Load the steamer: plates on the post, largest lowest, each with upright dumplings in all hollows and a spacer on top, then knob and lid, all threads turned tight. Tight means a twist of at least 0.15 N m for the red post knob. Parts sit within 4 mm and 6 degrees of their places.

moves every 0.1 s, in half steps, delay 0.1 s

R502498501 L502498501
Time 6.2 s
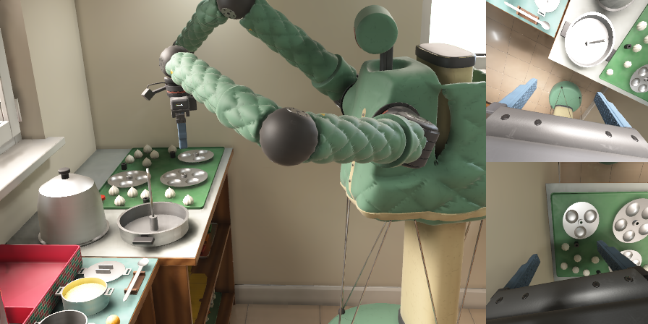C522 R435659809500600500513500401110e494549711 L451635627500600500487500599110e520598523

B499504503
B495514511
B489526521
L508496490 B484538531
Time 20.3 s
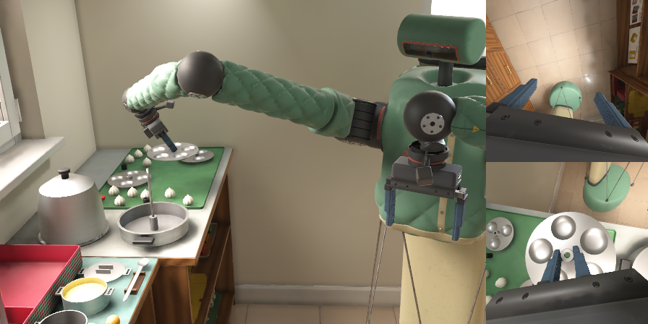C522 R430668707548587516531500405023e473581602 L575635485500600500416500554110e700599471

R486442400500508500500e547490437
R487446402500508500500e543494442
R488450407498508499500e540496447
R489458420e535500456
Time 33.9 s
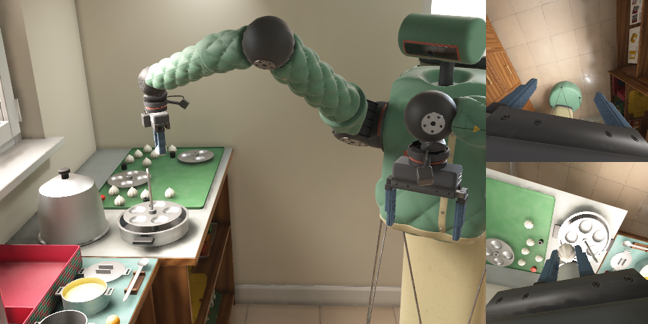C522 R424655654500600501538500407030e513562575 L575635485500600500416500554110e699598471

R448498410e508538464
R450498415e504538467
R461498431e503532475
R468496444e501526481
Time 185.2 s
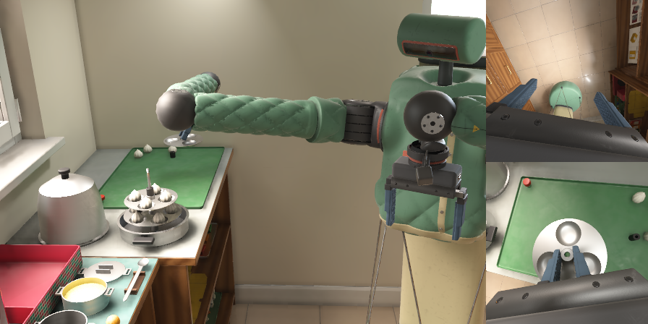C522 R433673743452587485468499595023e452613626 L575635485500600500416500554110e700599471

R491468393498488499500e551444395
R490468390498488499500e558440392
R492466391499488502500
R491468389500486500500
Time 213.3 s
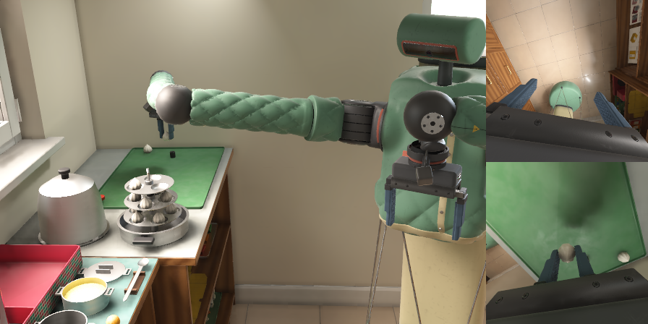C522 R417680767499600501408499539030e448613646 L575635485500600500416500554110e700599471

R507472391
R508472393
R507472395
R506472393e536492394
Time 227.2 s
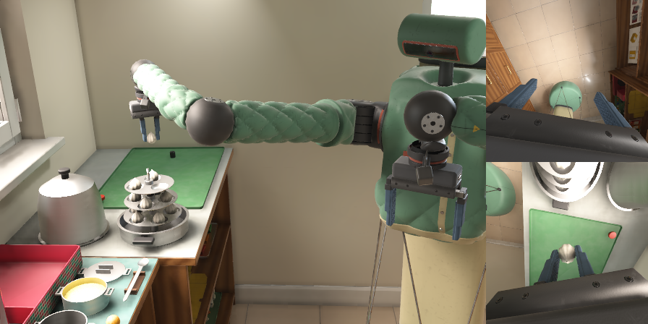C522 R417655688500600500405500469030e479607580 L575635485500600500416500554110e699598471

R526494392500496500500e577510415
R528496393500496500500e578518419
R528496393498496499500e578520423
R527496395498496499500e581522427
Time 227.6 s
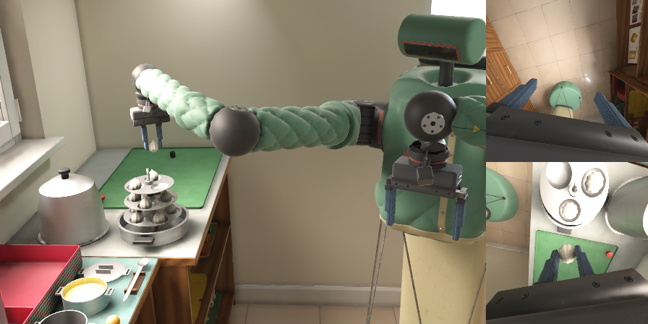C522 R423655664500600500406500466030e494609563 L575635485500600500416500554110e699598471

R524494397500496500500e581522433
R524496402500496500500e580520439
R522496414500496500500
R518498434
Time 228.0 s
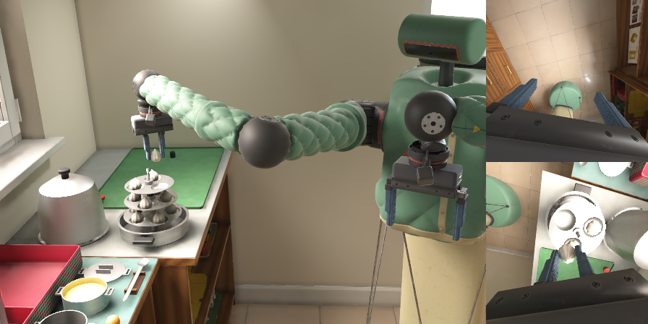C522 R428655643500600500407500463030e510611551 L575635485500600500416500554110e699598471

R512498455498498499500
R507498471
R503498486
R502498494
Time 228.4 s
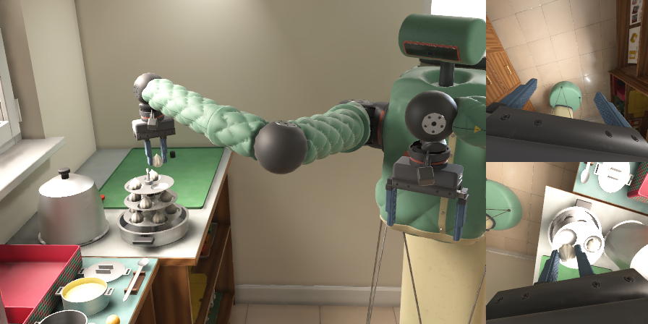C522 R429655636500600500407500462030e516612548 L575635485500600500416500554110e699598471

hold
hold
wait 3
R498500506
hold
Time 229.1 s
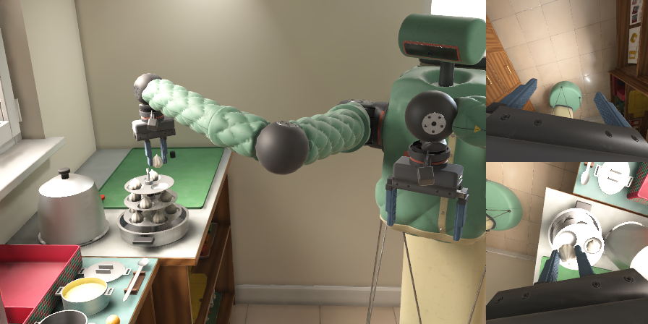C522 R429655636500600500407500462030e516612548 L575635485500600500416500554110e700598471

hold
hold
R501506503
R501516503
R501534503
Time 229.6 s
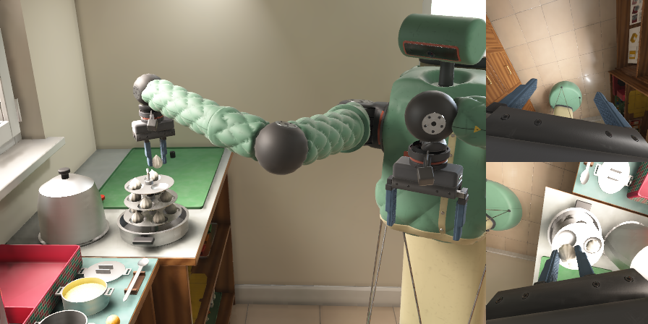C522 R429656636500600500407500462030e516613548 L575635485500600500416500554110e699598471

R501548503500498500500
R501554503
R499548502
R499538502e502526494
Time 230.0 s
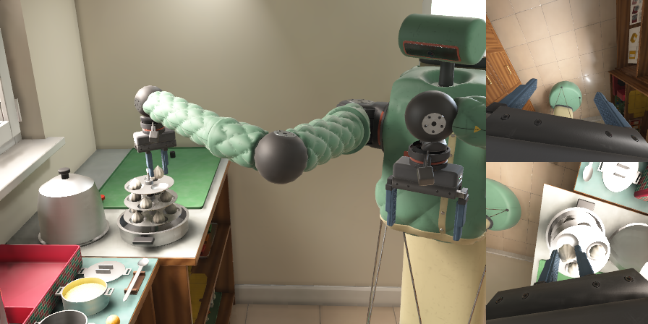C522 R429666636500600500408500462030e515620547 L575635484500600500416500554110e699598471

R501526503e504518495
R501516503
R501514503500500500515
hold
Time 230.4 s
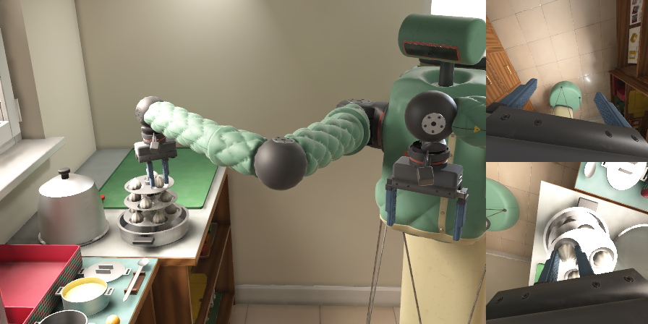C522 R429672636500600500408500462030e515622546 L575635485500600500416500554110e700598471

hold
hold
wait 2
R501488503
R501474503
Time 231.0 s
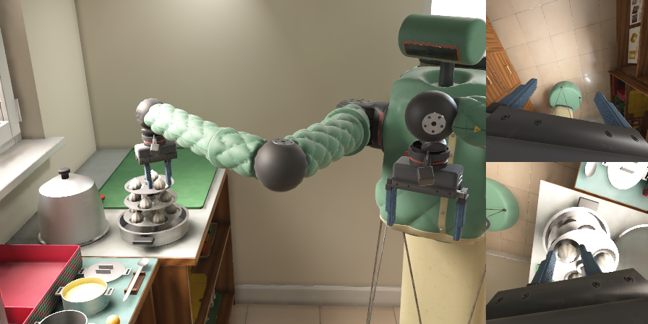C522 R429672636500600500408500462045e515622547 L575635485500600500416500554110e699598471

R500452504
R501436509
R499438519
R500454528500500500497
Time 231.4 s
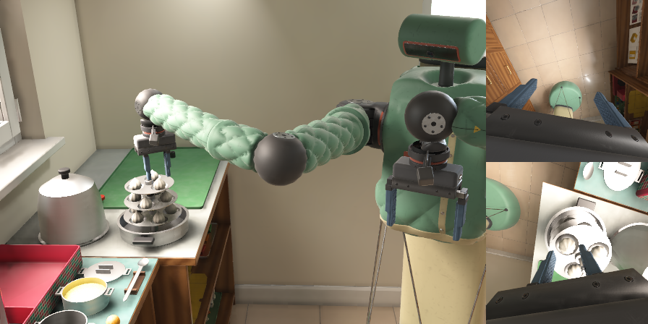C522 R429662637500600500408500462045e514616548 L575635485500600500416500554110e699598471

R498470532499494497496
R497482533498488495500
R498488549499484493500e466480525
R497488568499482493500
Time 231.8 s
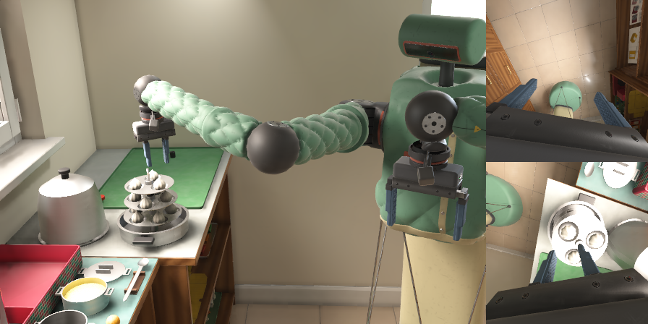C522 R429657644502600499410502457041e508611553 L575635485500600500416500554110e699598471

R494488590497478492500
R493486603495474491500
R493486614495472491500
R493486614496472490500
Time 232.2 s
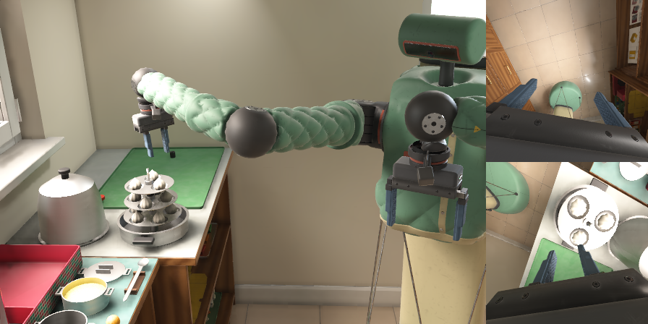C522 R427654666509600497421506440041e493603566 L575635485500600500416500554110e700598471

R495484610497472490500e434476573
R497482611497472490500e440472575
R497482611497474492500
R496484613497474492500
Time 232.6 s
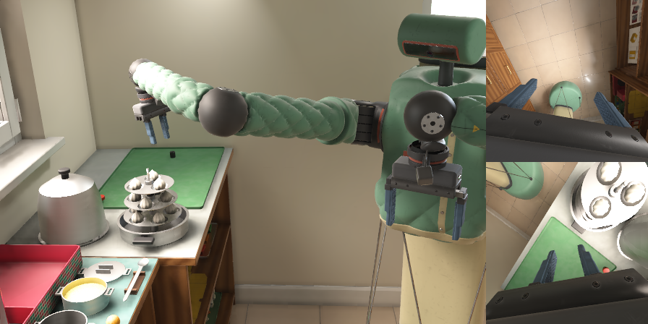C522 R425652689517598497435509425041e479596584 L575635485500600500416500554110e699598471

R494488612497472490500
R496492613497472490500
R497500611497472490500e453490585
R497510609495472491500
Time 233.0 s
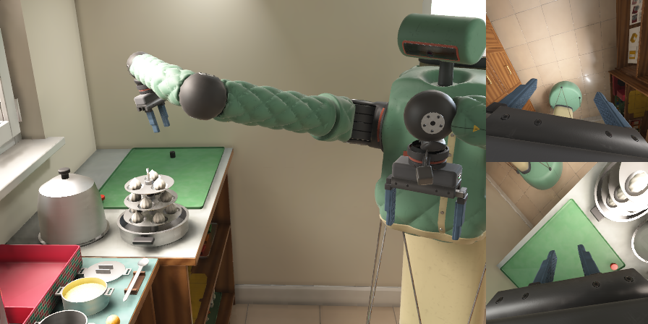C522 R424651710524597498450511414041e468593603 L575635485500600500416500554110e700598471

R496522606495472491500
R497532604497472490500
R496542602497470490500
R495548599497472490500e465524577
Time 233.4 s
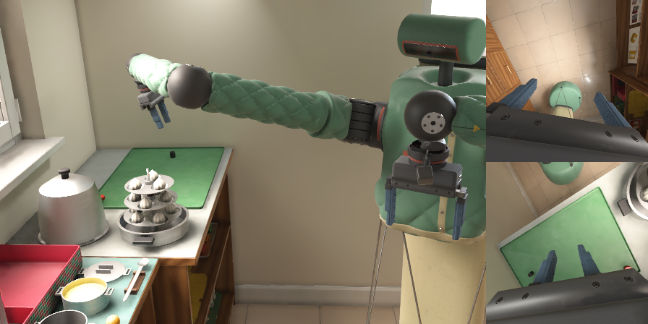C522 R423656732531595501469511405041e458594622 L575635485500600500416500554110e700599471

R496552597497472492500
R498552596497472492500
R498552596497474492500
R497552598497474492500
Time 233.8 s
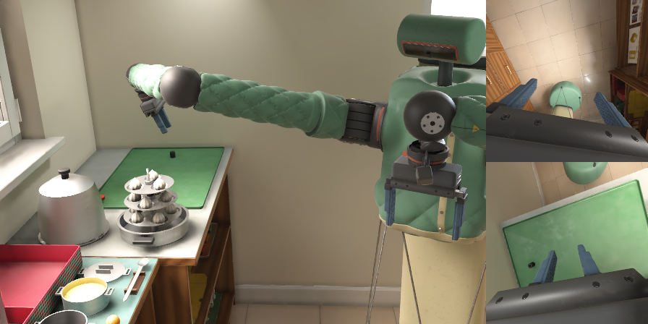C522 R421668752537593505490509401041e452600640 L575635485500600500416500554110e700599471

R496552597497472492500e478532582
R496550597497472490500
R496550597497472490500
R496552597497472492500
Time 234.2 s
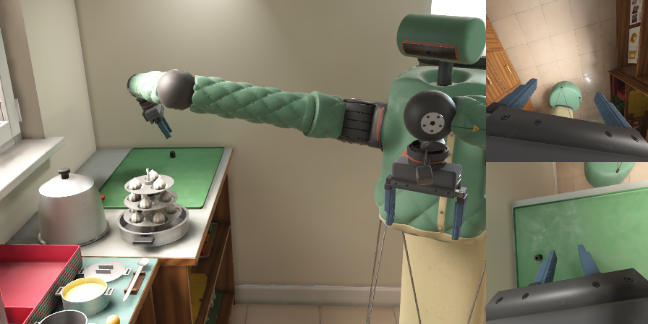C522 R420680773542590510510506401041e448607659 L575635485500600500416500554110e700599471

R494550595497474492500
R497546589497476492500e496538576
R497540578498478495500e498532570
R499532562498482495500e500528554
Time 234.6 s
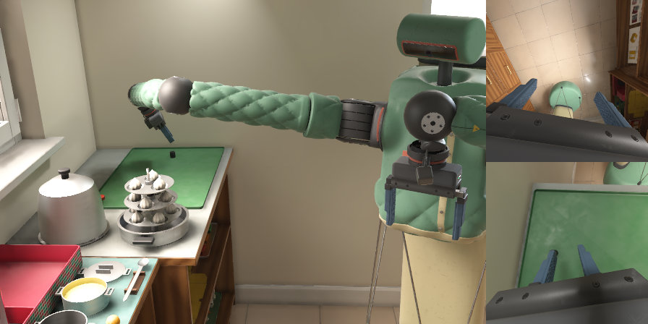C522 R418692794546587516531502405041e446614676 L575635485500600500416500554110e700599471

R498520542499488497500e500522537
R500510528500492500500
R502506516500494500500
hold
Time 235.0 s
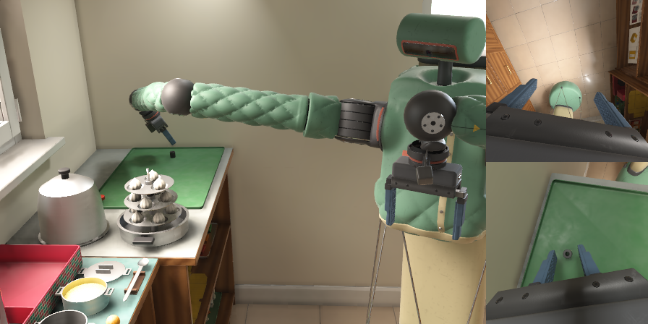C522 R417696801546587519537501407041e447617682 L575635485500600500416500554110e700599471

R502498501
hold
hold
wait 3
R503494497
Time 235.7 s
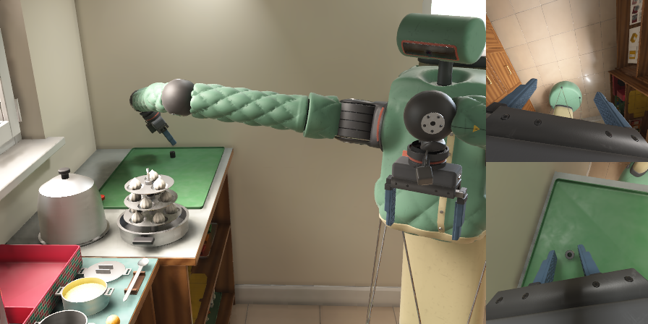C522 R417696801546587519538500407041e447617682 L575635485500600500416500554110e700599471

hold
hold
hold
R502506501
R502516501
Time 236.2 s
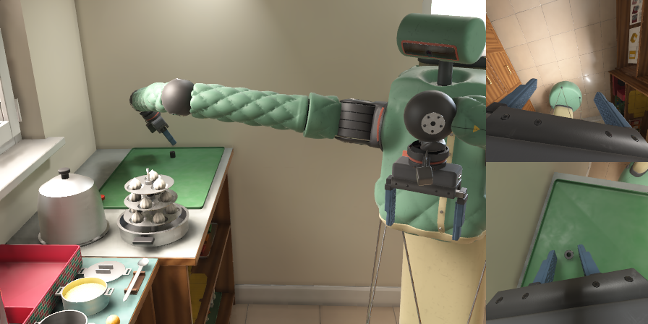C522 R418696801546587519538500407041e446617682 L575635485500600500416500554110e700599471

R502530501
R502538501
R502540501498500499500
R504534501
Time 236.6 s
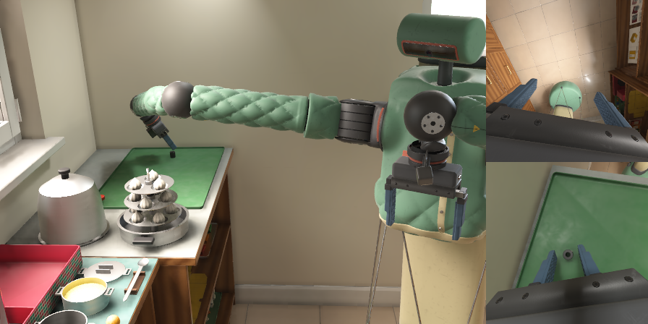C522 R417703801546587519538500407041e446621683 L575635485500600500416500554110e700599471

R504524500500500500500
R503514499
hold
hold
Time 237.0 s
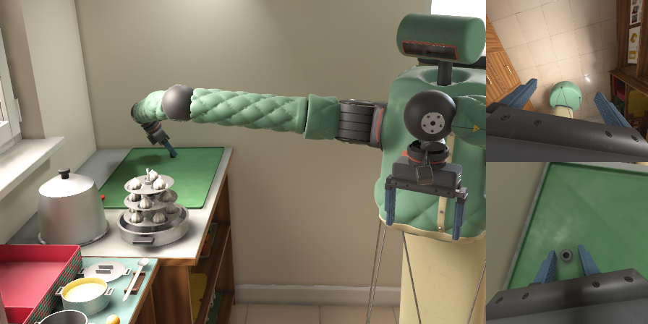C522 R417708801547586519538500407041e446622684 L575635485500600500416500554110e700599471

R502496501500500500460
hold
hold
hold
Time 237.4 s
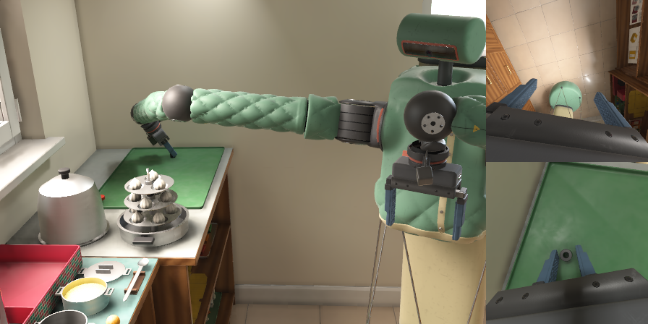C522 R417708801547586519538500407021e446623684 L575635485500600500416500554110e700599471

hold
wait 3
R502486501e501492503
R502470501e501488496
R504444500e500484489
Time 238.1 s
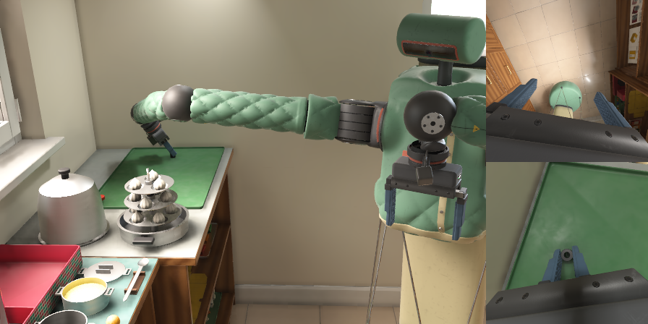C522 R417706801547586519538500407021e446620684 L575635485500600500416500554110e700599471

R504424495e500482478
R504414480e501472466
R503412460e501464449
R503428432
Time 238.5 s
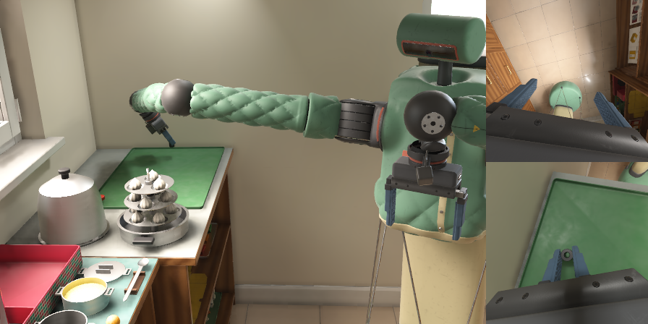C522 R417692798546587519538500407021e447613677 L575635485500600500416500554110e700599471

R504446409
R503462396
R504468392
R504472392e513476397
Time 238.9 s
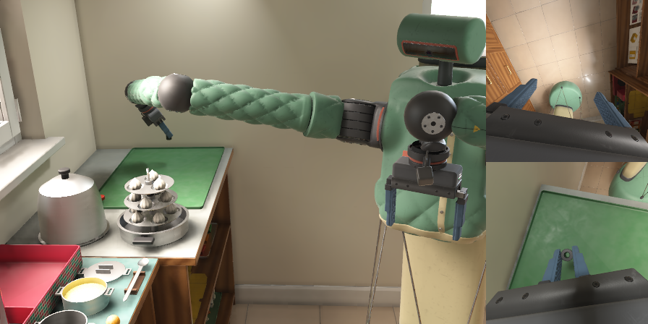C522 R418682778546586519538500407021e448607656 L575635485500600500416500554110e700599471

R504470392e519474400
R505470390e520480400
R505470386e525486396
R503470389e529484402
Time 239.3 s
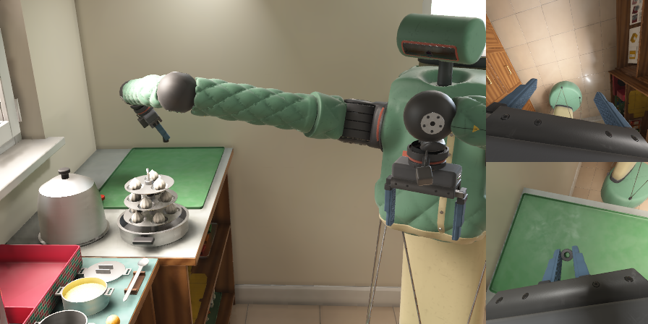C522 R418676755546586519538500407021e452601635 L575635485500600500416500554110e700599471

R503472391
R504470392
R505470390
R504468387e543486408
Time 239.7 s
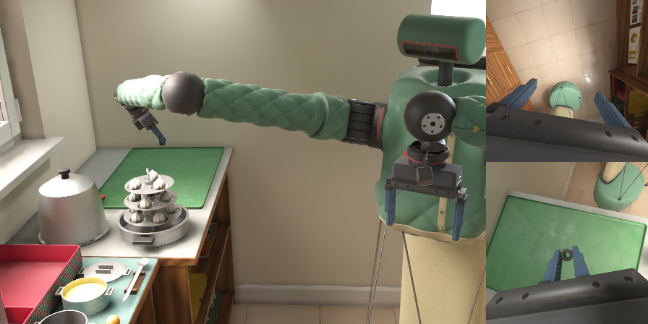C522 R419670729546586519538500407021e460598615 L575635485500600500416500554110e700599471

R504470392
R504468392
R504470392
R503470389e551494421
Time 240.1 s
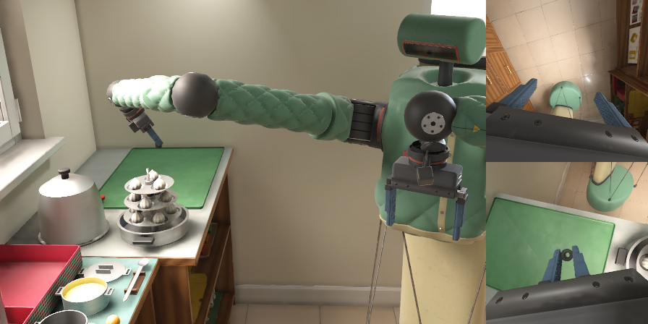C522 R419665708547586519538500407021e470595598 L575635485500600500416500554110e700598471

R505470390e553492426
R505470390e554494429
R505470390
R504472394
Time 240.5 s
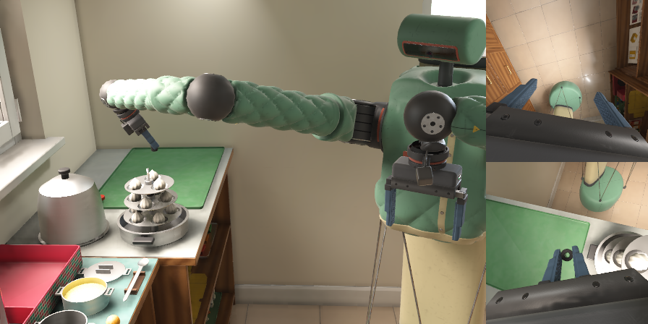C522 R420659685547586519538500407021e481592583 L575635485500600500416500554110e700598471

R504474398
R504478413e543502452
R503480428e536500463
R504484452
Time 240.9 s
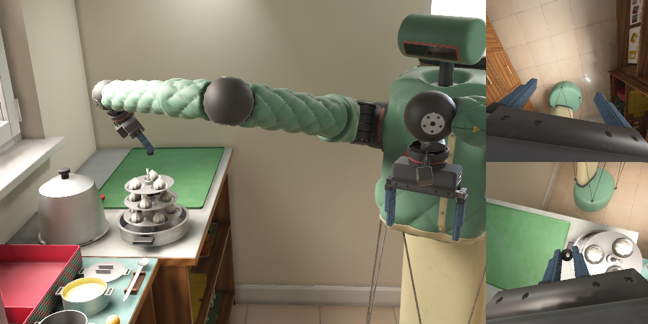C522 R420654663547586519538500407021e490591574 L575635485500600500416500554110e699598471

R504488467
R503492482
R500496494
hold
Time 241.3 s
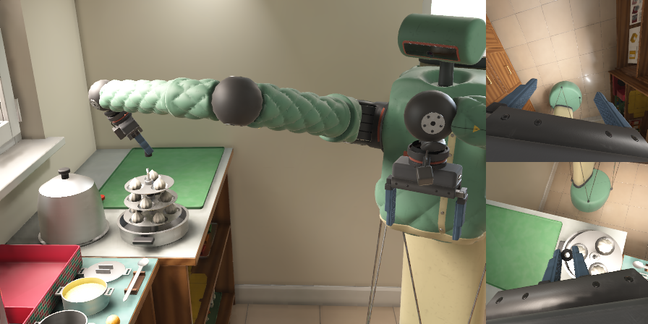C522 R420653658547586519538500407021e493592571 L575635485500600500416500554110e699598471

R502496501
hold
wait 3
R503496503
hold
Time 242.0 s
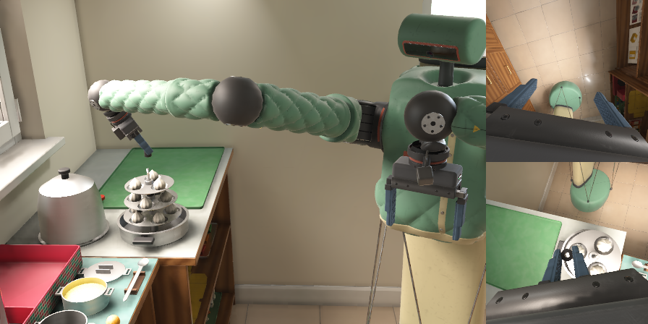C522 R420653658547586519538500407021e493591571 L575635485500600500416500554110e700598471

hold
hold
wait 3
R504498489
R505500476
